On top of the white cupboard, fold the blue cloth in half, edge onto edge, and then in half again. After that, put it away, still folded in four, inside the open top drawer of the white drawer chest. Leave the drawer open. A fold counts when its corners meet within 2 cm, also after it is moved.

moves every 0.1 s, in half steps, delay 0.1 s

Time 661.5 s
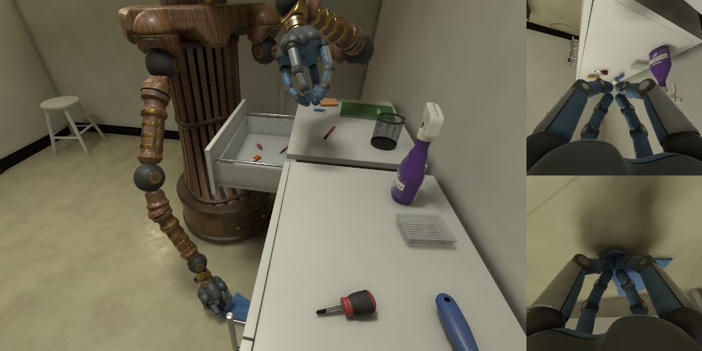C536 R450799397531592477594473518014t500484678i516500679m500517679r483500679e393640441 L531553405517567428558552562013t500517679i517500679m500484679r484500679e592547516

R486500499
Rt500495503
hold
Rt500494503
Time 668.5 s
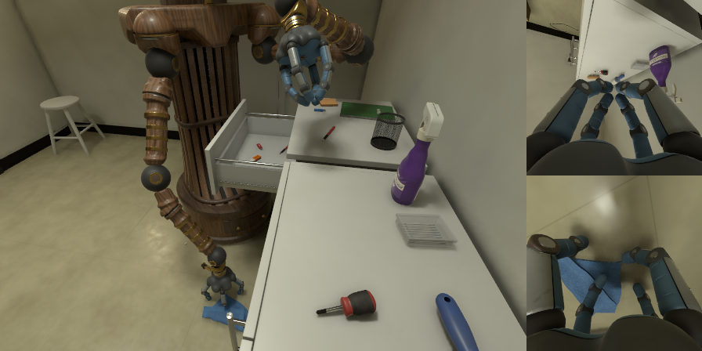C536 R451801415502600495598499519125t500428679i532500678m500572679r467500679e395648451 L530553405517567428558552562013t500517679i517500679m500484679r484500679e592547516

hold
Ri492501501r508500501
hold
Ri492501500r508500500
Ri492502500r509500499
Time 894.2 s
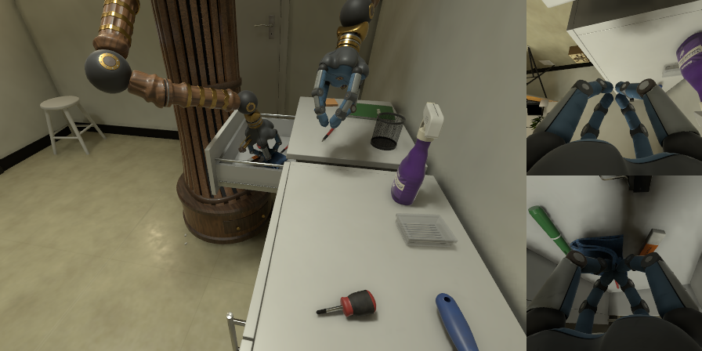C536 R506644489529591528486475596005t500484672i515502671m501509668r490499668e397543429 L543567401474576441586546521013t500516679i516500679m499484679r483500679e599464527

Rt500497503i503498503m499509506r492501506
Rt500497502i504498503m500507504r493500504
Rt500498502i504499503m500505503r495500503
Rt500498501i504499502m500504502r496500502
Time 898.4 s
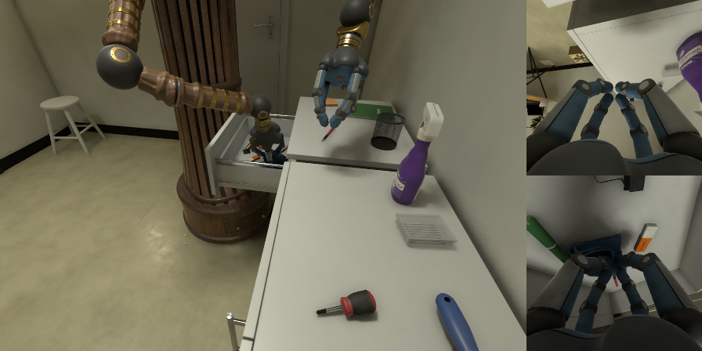C536 R507643488513590542492459591017t500482679i521500679m500518680r480500679e407540427 L543567401474576441586546521013t500516679i516500679m499484679r483500679e599464528

Rt500506500i494500500m500493500r506500500
Rt500506499i494500499m500493499r506500499
Rt500507499i493499499m500493499r506500500
Rt500507499i495499499m500492501r506500500
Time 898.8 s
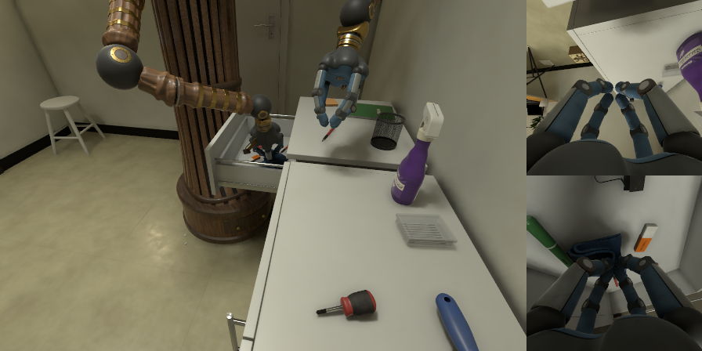C536 R507643488513590542492459591005t500487680i517502680m500511680r486500679e407540427 L543567401474576441586546521013t500516679i516500679m499484679r483500679e599464528

Rt500508498i497498498m500492501r506500499
Rt500506498m500491499r509500500
Rt500504498m499492497r510500500
Rr511500498
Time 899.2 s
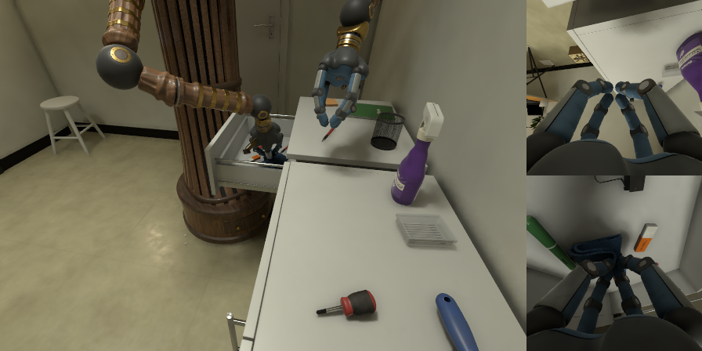C536 R507643488513590542492459591000t500488682i517503681m502508683r488499683e407540427 L543567401474576441586546521013t500516679i516500679m499484679r483500679e599464528

Rt500517491i479497489m498478488r524501484
Rt500529481i464498475m498461473r539501467
Rt500537473i453498462m497449458r549501453
Rr548501455
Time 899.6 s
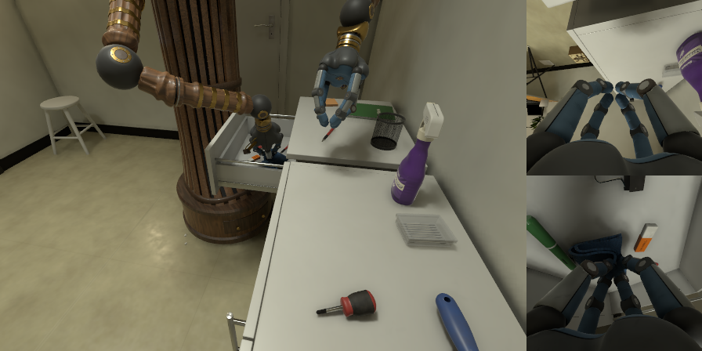C536 R507643488513590542492459591000t500489681i516503680m502505682r490499682e407540427 L543567401474576441586546521013t500516679i516500679m499484679r483500679e599464528

Rr548501457
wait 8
R497496500498500496500
R496494499495500493500
R496494499493500492500
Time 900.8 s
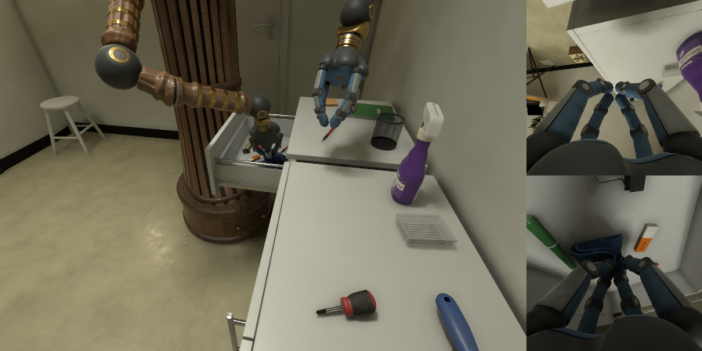C536 R507643487515590541492460591000t500490681i515503680m502505682r490499681e406540426 L543567401474576441586546521013t500516679i516500679m499484679r483500679e599464528

R497492498492500491500
R497492498492500491500
R496496499492500491500
R494498498493500489500
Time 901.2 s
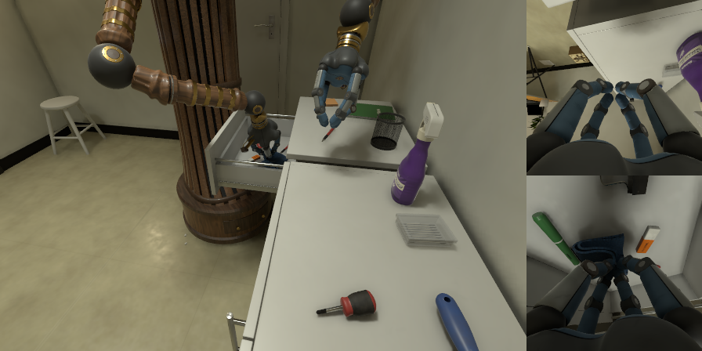C536 R506642487520591535489466593000t500490681i515503680m502505682r490499681e402539426 L543567401474576441586546521013t500516679i516500679m499484679r483500679e599464528

R494498498493500489500
R494498498492500491500
R494500498493500492500
R494500498493500492500
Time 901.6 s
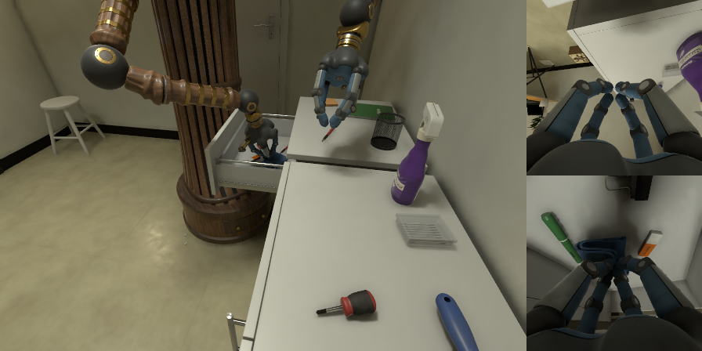C536 R505642486527591530487472595000t500490681i515503680m502505682r490499681e397540427 L543567401474576441586546521013t500516679i516500679m499484679r483500679e599464528

R494500498492500491500
R494500498492500491500
R494500498492500491500e482502504
R494500498492500491500
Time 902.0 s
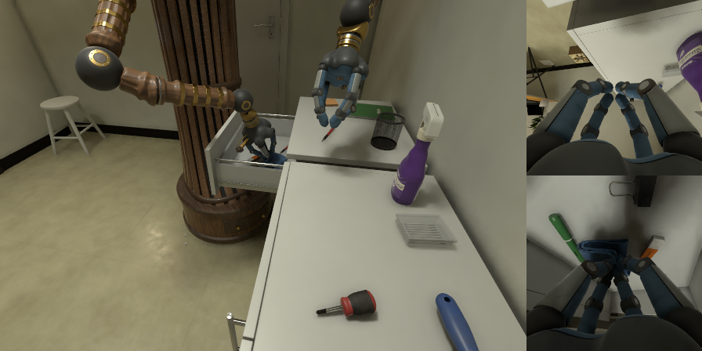C536 R504642485533591525485479597000t500490681i515503680m502505681r490499681e392541428 L543567401474576441586546521013t500516679i516500679m499484679r483500679e599464528

R494500498493500489500
R494500498493500489500
R494500498493500492500
hold
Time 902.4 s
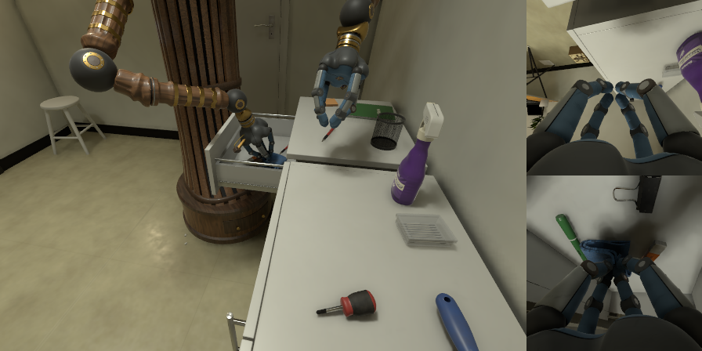C536 R503642484540590520483485598000t500490681i515503680m502505681r490499681e387542430 L543567401474576441586546521013t500516679i516500679m499484679r483500679e599464527

hold
hold
R496500499495500496500
R493500499493500492500
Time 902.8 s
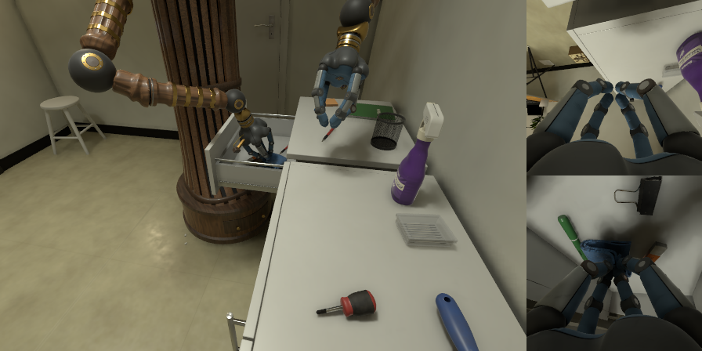C536 R503642483541589519483487598000t500490681i515503680m502505681r490499681e386543430 L543567401474576441586546521013t500516679i516500679m499484679r483500679e599464527

R493498499495500491500
R493498499493500492500
R493500499493500492500
R494502501493500492500
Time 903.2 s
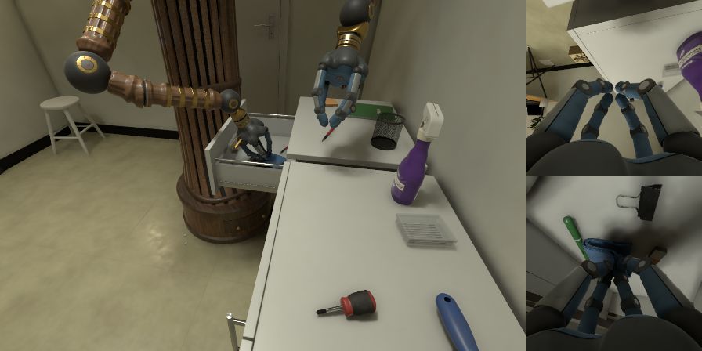C536 R502642483546588515483493598000t500490681i515503680m502505681r490499681e380545433 L542567401474576441586546521013t500516679i516500679m499484679r483500679e599464527

R496506499
R496508499
R498510499498500499500
R500508500
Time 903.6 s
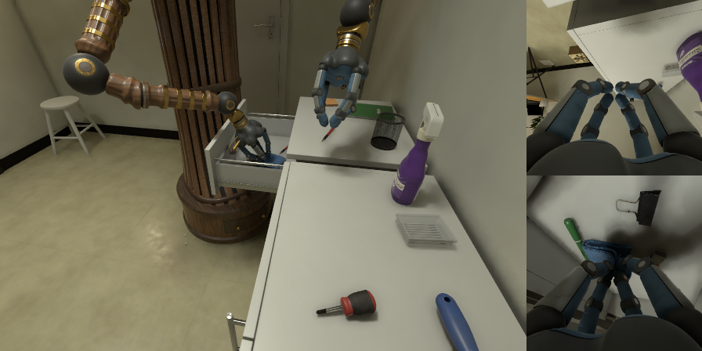C536 R501643482549586512482496598000t500490681i515503680m502505681r490499681e377547436 L543567401474576441586546521013t500516679i516500679m499484679r483500679e599464527

R500504500e507498495
hold
hold
hold
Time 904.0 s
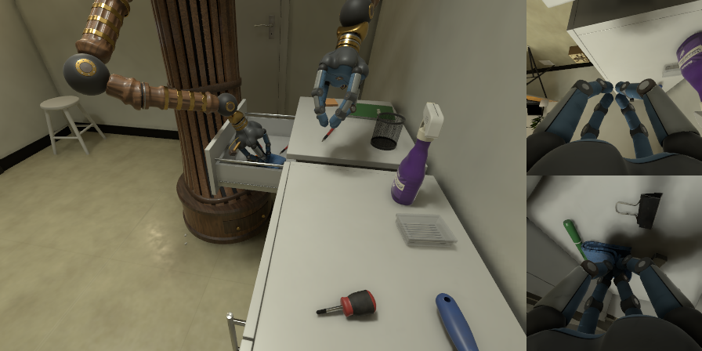C536 R502644482549586512482496598000t500490681i515503680m502505681r490499681e377547436 L543567401474576441586546521013t500516679i516500679m499484679r483500679e599464527

R495500503
R493502505
R495504503
R496506502
hold
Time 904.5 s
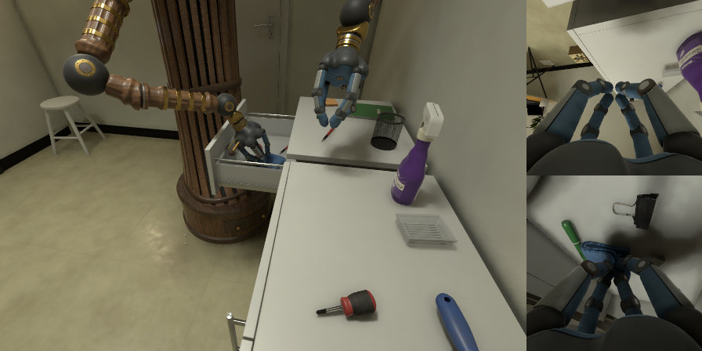C536 R501645482549586512482496598000t500490681i515503680m502505681r490499681e376547436 L543567401474576441586546521013t500516679i516500679m499484679r483500679e599464527

hold
hold
Ri502497498m498500499r497501499
Ri508497501m498508503r492501502
Ri508496501m498507503r492499502
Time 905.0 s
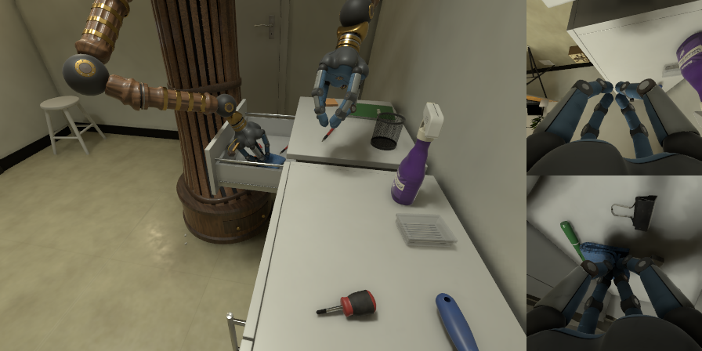C536 R500645482549586512482496598000t500491680i516504680m502506682r489501682e376547436 L543567401474576441586546521013t500516679i516500679m499484679r483500679e599464527

Ri508498500m497508502r492496501
Ri508500500m498508502r492499501
Rt500510489i508500500m498508502r492500501
Ri507500499m499508501r492500500
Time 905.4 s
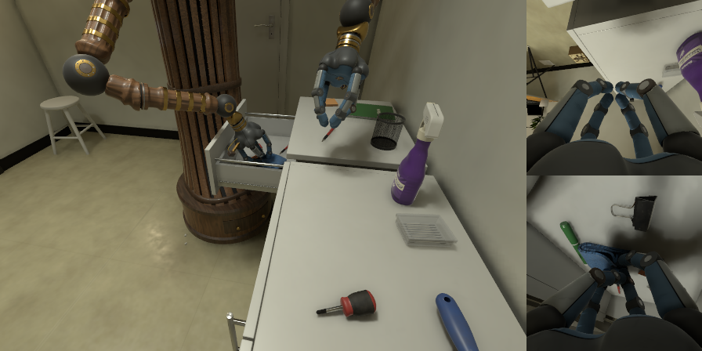C536 R500646482549586512482496598000t500519662i526500679m501527689r479500683e376547436 L543567401474576441586546521013t500516679i516500679m499484679r483500679e599464527

Ri504500499m499508501r492500500
Rm499508501r492500500
Rm500508501r492500500
Rm500508500r492500499
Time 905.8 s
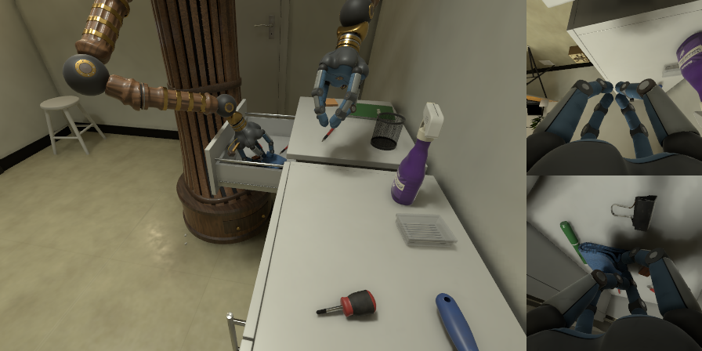C536 R500645482549586512482496598000t500525654i531500678m500537691r470500683e376547436 L543567401474576441586546521013t500516679i516500679m499484679r483500679e599464527

Rm500508500r492500499
Rm500508500r497500498
Rm500508499r501500497
Rm500508499r504500497
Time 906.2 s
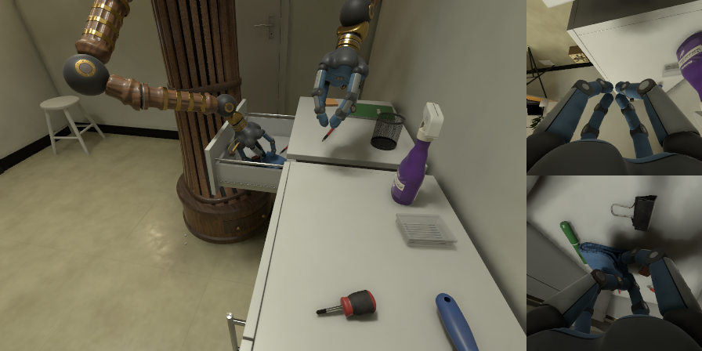C536 R500645482549586512482496598002t500526654i532500678m500547691r462500682e376547436 L543567401474576441586546521013t500516679i516500679m499484679r483500679e599464527

Rm500508499
Rm500505499
R500496503503500502500m500501498
R500492503507500508500m500498498
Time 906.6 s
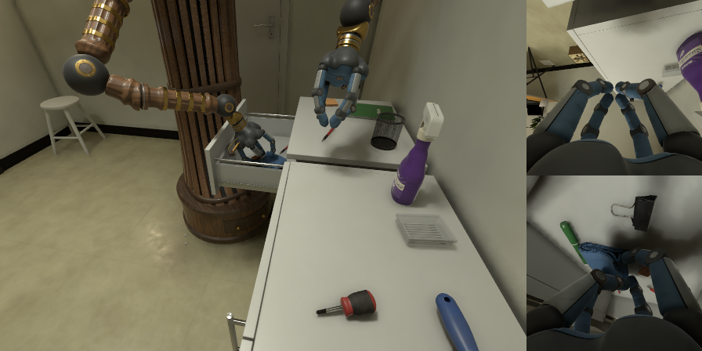C536 R500645482549586512482496598010t500526654i532500678m500555690r465500679e376547436 L543567401474576441586546521013t500516679i516500679m499484679r483500679e599464527

R500492503507500511500m500495498
R499494504508500509500m500493498
R498496506508500509500m500493498
R495498506508500509500m500494497
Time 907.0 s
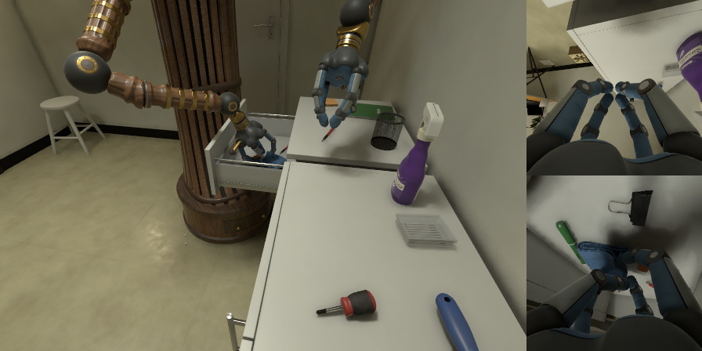C536 R500644483543588517483490598005t500526654i532500679m500550687r465500679e381544433 L543567401474576441586546521013t500516679i516500679m499484679r483500679e599464527

R494500508505500509500m500495497e525482481
R495500506505500509500m500495497e528482481
R495500506508500509500m500494497e525486484
R495498506508500509500m500494497
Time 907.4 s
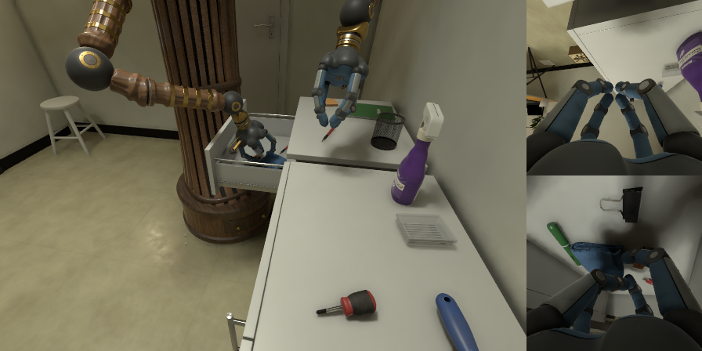C536 R499644485537590521484483597000t500526654i532500679m500542683r465500679e385541429 L543567401474576441586546521013t500516679i516500679m499484679r483500679e599464527

Rm500494497
hold
R499500502
hold
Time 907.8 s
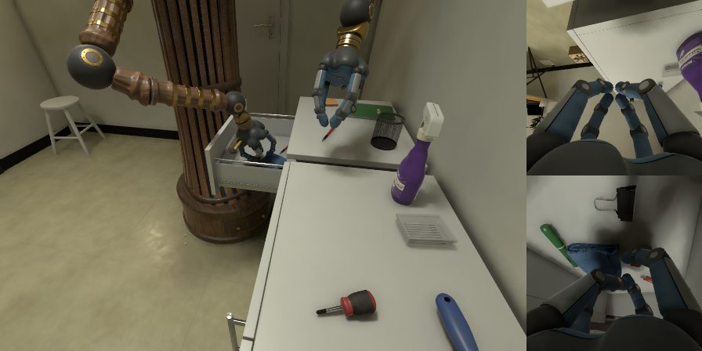C536 R499644485534591525485479597000t500526654i532500679m500535680r465500679e388540428 L543567401474576441586546521013t500516679i516500679m499484679r483500679e599464527

hold
R500492503
R503486502
R503482502
R503482502
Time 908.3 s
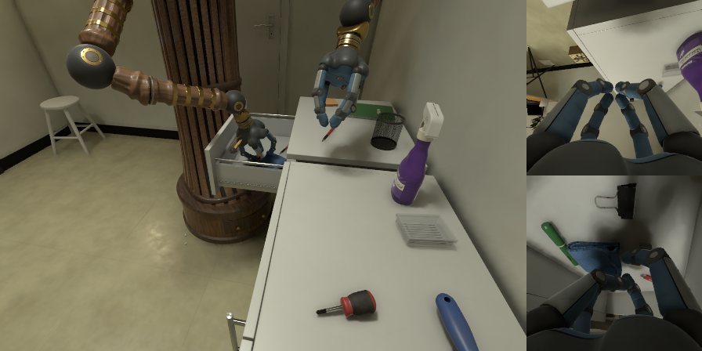C536 R499643485534591525485479597000t500526654i532500679m500535679r465500679e388540427 L543567401474576441586546521013t500516679i516500679m499484679r483500679e599464527

R504482501
R504484501
R502490501
hold
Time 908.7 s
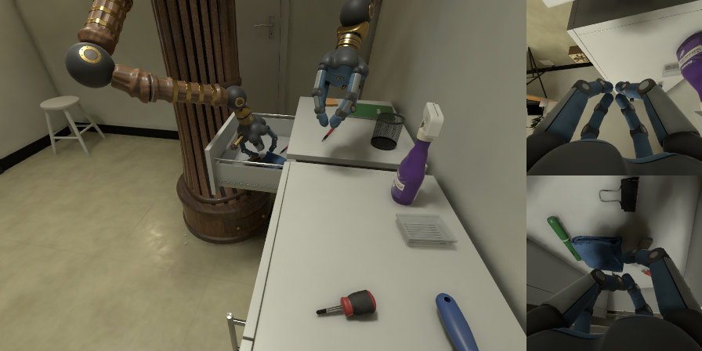C536 R500639485534591525485479597000t500526654i532500679m500535679r465500679e388539427 L543567401474576441586546521013t500516679i516500679m499484679r483500679e599464527

R499498502
hold
Rt500487510i490500501m500487500r513500500
R500498500500500503500t500454524i496500501m500493500r507500500
R500496500501500506500t500443524i503500500m500501499r499500500
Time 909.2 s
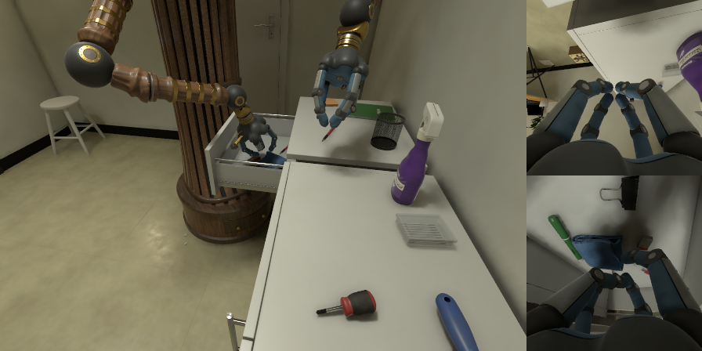C536 R500639485533591525485479597000t500517661i528500680m500529680r471500680e388538426 L543567401474576441586546521013t500516679i516500679m499484679r483500679e599464527

R500496500501500506500t500452514i512500499m500511499r489500499
R501496498501500506500t500472502i516500500m500516500r484500500
R502496497t500483498i518500500m500518500r482500500
R500494497502500504500t500485498i518500500m500518500r482500500
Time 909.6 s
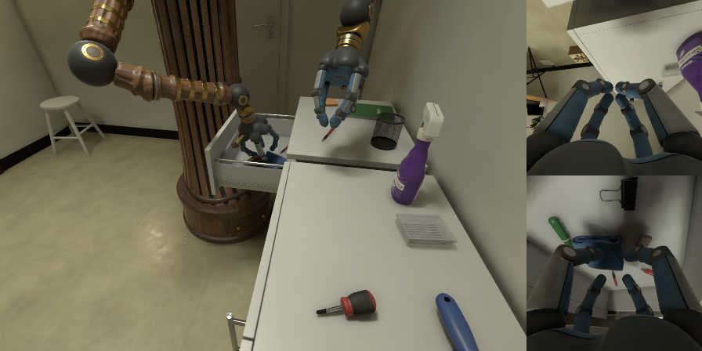C536 R500638485530592526486478596062t500459679i540500679m500540679r460500679e391537425 L543567401474576441586546521013t500516679i516500679m499484679r483500679e599464527

R498496499501500506500t500489500
R500496500501500506500
R501496498501500506500
R501494496501500506500
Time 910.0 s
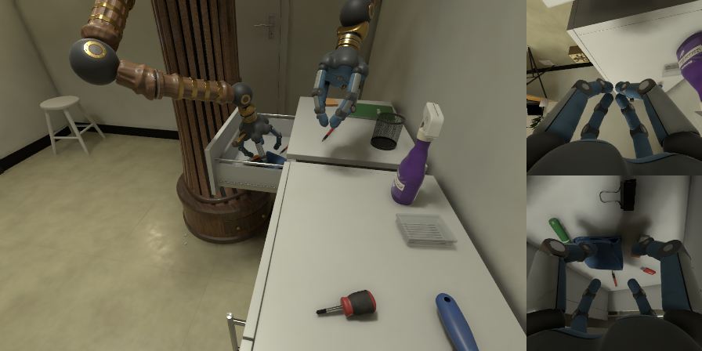C536 R500637484526593526487476596089t500446679i555500679m500555679r445500679e393536424 L543567401474576441586546521013t500516679i516500679m499484679r483500679e599464527

R501496498501500506500
R500496500501500506500
R498496499501500506500
R500496497499500504500
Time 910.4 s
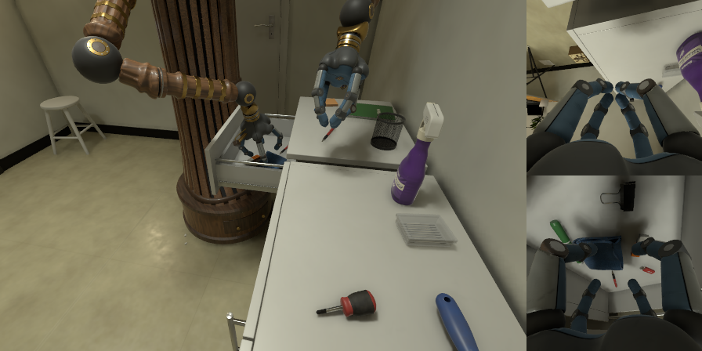C536 R500637484522594527488475596090t500446679i555500679m500555679r445500679e396535423 L543567401474576441586546521013t500516679i516500679m499484679r483500679e599464528

R501496498501500506500
R501494498501500506500
R501494498501500506500
R500496497501500506500
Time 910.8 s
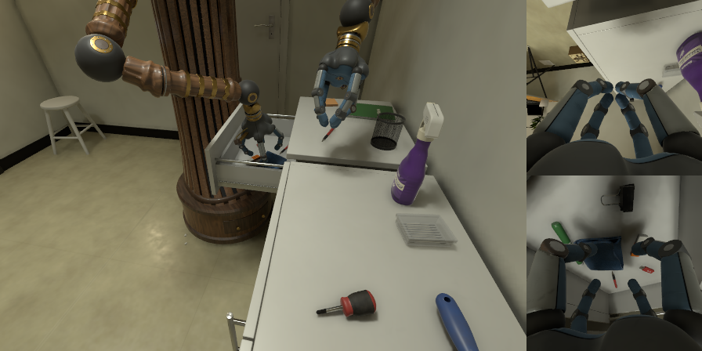C536 R500636483518594527489474596090t500445679i555500679m500555679r445500679e399534422 L543567401474576441586546521013t500516679i516500679m499484679r483500679e599464528

hold
R500496500500500503500
R500496500500500503500
hold
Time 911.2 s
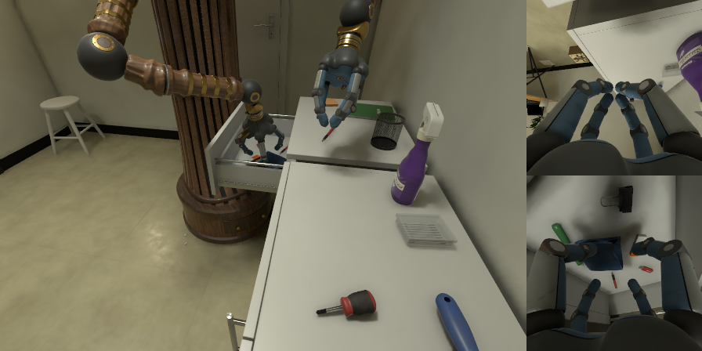C536 R500635482515595528490473596090t500445679i555500679m500555679r445500679e401533421 L543567401474576441586546521013t500516679i516500679m499484679r483500679e599464528

hold
hold
R498508503
R498516503498500499500
R498518503
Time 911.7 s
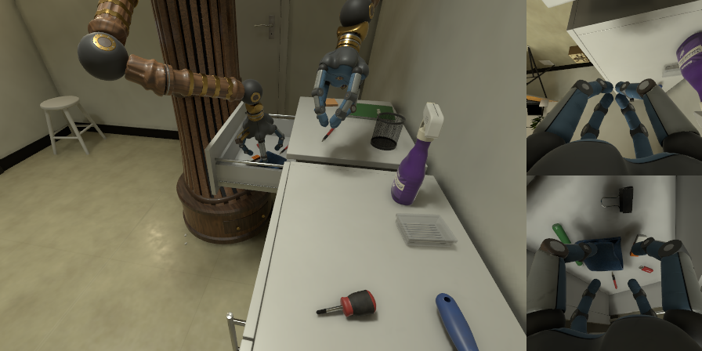C536 R500636482515595528490473596090t500445679i555500679m500555679r445500679e401533422 L543567401474576441586546521013t500516679i516500679m499484679r483500679e599464528

R498518503498500499500
R498520503497500498500
R498520503
R498518503
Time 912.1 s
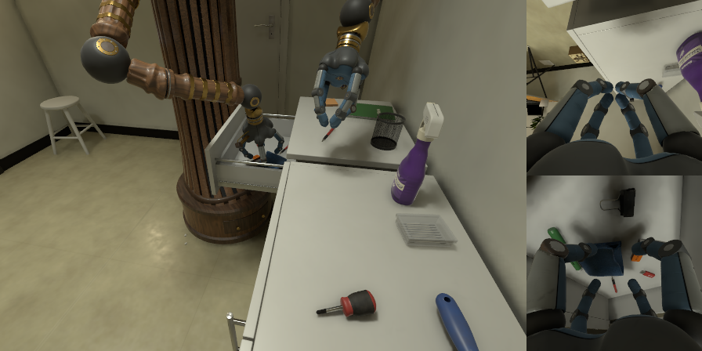C536 R500641483516595527489475596090t500445679i555500679m500555679r445500679e401535423 L543567401474576441586546521013t500516679i516500679m499484679r483500679e599464528

R499516502500500497500
R500508503
R499502504
R499498507
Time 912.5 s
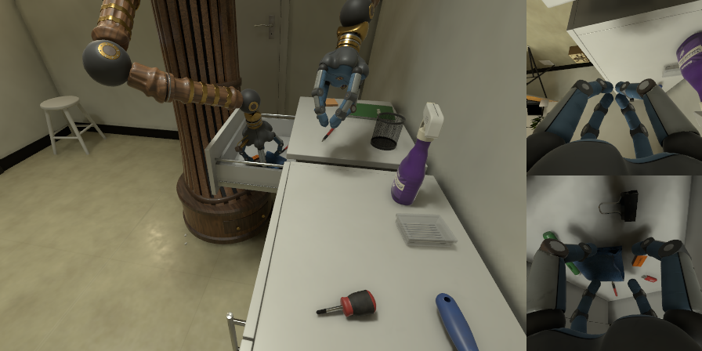C536 R500644483517595526489475596090t500445679i555500679m500555679r445500679e401537424 L543567401474576441586546521013t500516679i516500679m499484679r483500679e599464528

R499498507
R498498506
R498500506
R498500506
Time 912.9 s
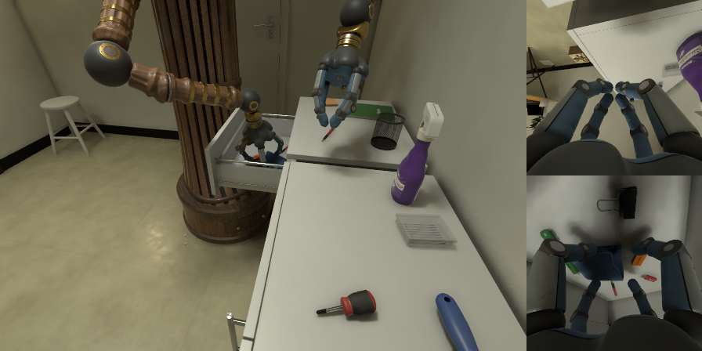C536 R500644484517595526489475596090t500445679i555500679m500555679r445500679e401537425 L543567401474576441586546521013t500516679i516500679m499484679r483500679e599464528

R497498508
R495498506
R496500505
R498500506
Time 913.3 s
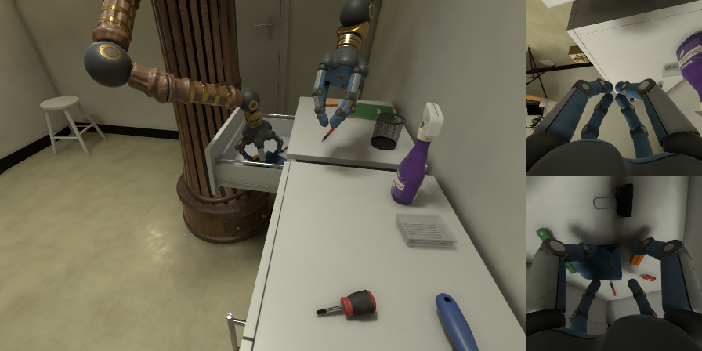C536 R500644485517595526489475596090t500445679i555500679m500555679r445500679e401538425 L543567401474576441586546521013t500516679i516500679m499484679r483500679e599464528

R498498506
hold
hold
R499500502
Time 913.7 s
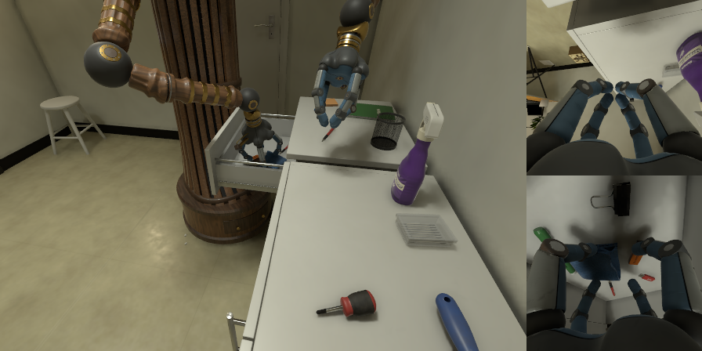C536 R500644486517595526489475596090t500445679i555500679m500555679r445500679e401538425 L543567401474576441586546521013t500516679i516500679m499484679r483500679e599464528

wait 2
R497500500
R496500499
R497500498
R497500498
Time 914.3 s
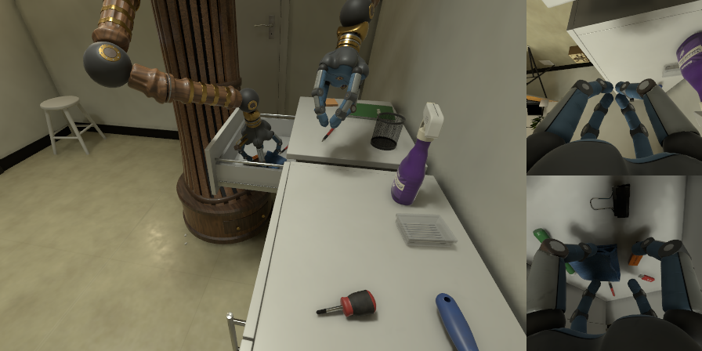C536 R499644486517595526489475596090t500445679i555500679m500555679r445500679e400538425 L543567401474576441586546521013t500516679i516500679m499484679r483500679e599464528

R497500498
R494500498
R494498498
R497498498
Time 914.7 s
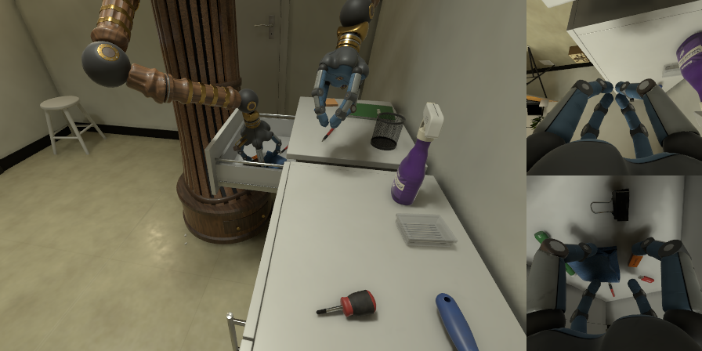C536 R498645485517595526489475596090t500445679i555500679m500555679r445500679e400538425 L543567401474576441586546521013t500516679i516500679m499484679r483500679e599464528

R497498498
R498496496e505492494
R501492496497500498500
R505488494495500496500
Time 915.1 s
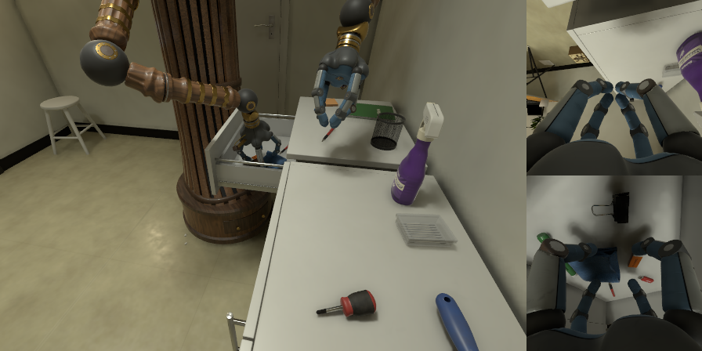C536 R498644484518595526489476596090t500445679i555500679m500555679r445500679e399537424 L543567401474576441586546521013t500516679i516500679m499484679r483500679e599464528

R507484495495500496500
R508482493497500495500
R508484493497500495500
R507486495497500495500
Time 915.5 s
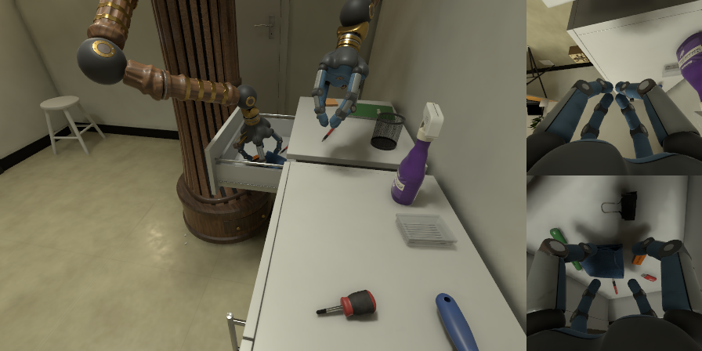C536 R500641482521595523488479597090t500445679i555500679m500555679r445500679e398536423 L543567401474576441586546521013t500516679i516500679m499484679r483500679e599464528

hold
hold
hold
R499498502i489500500
hold
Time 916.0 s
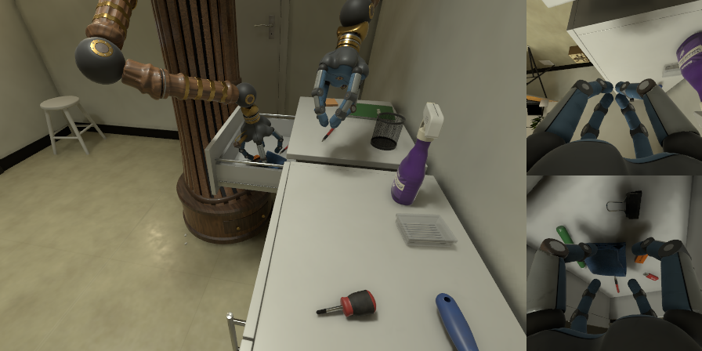C536 R501639481523595522488481597090t500445679i555500679m500555679r445500679e398535423 L543567401474576441586546521013t500516679i516500679m499484679r483500679e599464528

Ri489500500
hold
hold
Ri499500500
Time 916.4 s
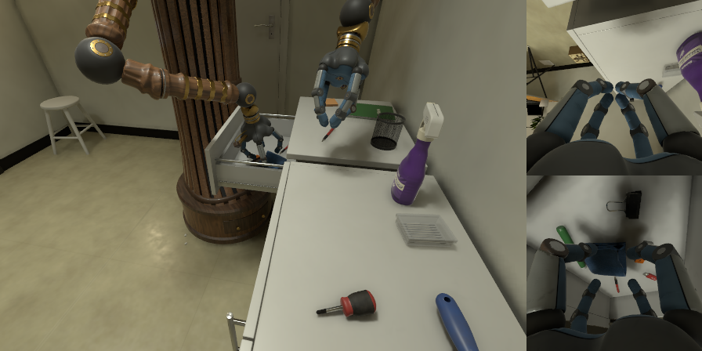C536 R501639481523595522488481597090t500445679i543500679m500555679r445500679e397535423 L543567401474576441586546521013t500516679i516500679m499484679r483500679e599464528

hold
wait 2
R492500507505500504500
R484500510511500506500
R483498512512500504500
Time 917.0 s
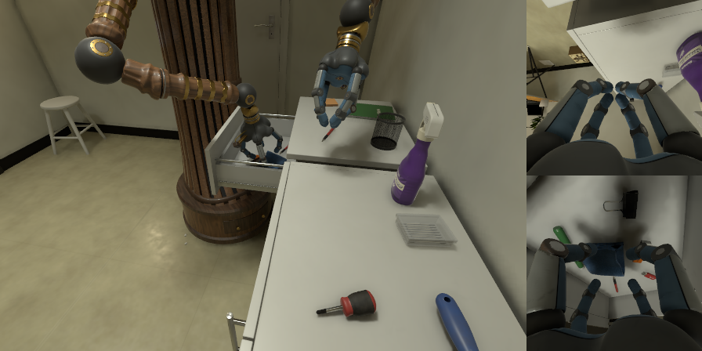C536 R500639482521595524488478597090t500445679i542500679m500555679r445500679e398535423 L543567401474576441586546521013t500516679i516500679m499484679r483500679e599464528

R483498512513500503500
R480500512515502504500
R481500511513502506500
R484504510512500504500
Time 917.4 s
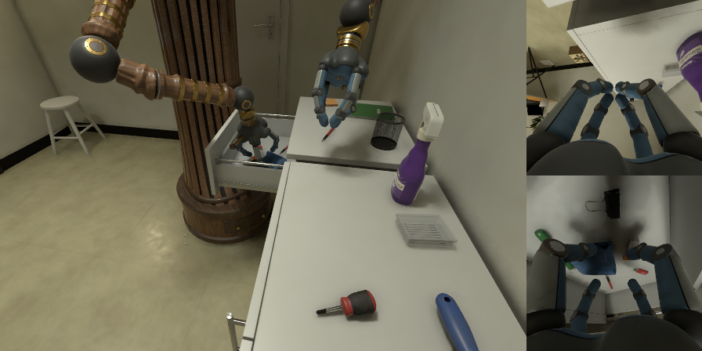C536 R495639485518592534490468594090t500445679i542500679m500555679r445500679e395534423 L543567401474576441586546521013t500516679i516500679m499484679r483500679e599464528

R489508511510500503500
R493514509506500502500
R498522506
R499522504
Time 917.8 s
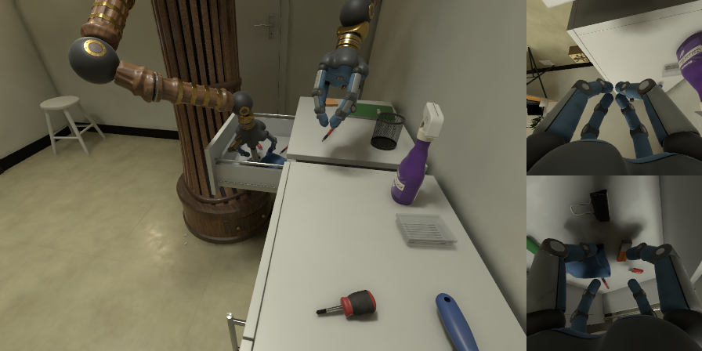C536 R493642487517590539491462592090t500445679i542500679m500555679r445500679e394535423 L543567401474576441586546521013t500516679i516500679m499484679r483500679e599464528

R498516506
R498510503
hold
hold
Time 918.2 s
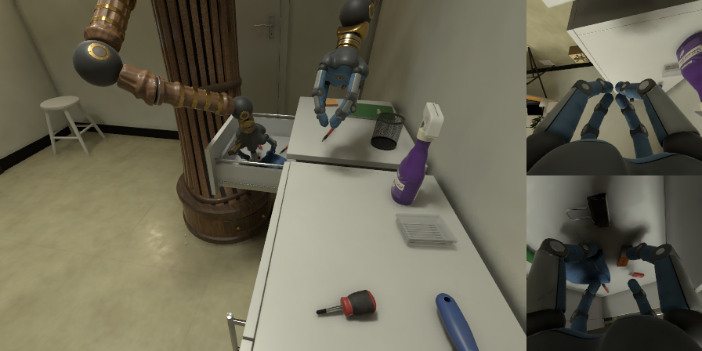C536 R493646488516590539491462592090t500445679i542500679m500555679r445500679e394537425 L543567401474576441586546521013t500516679i516500679m499484679r483500679e599464528

hold
R502498504
hold
R501498506
R501498506
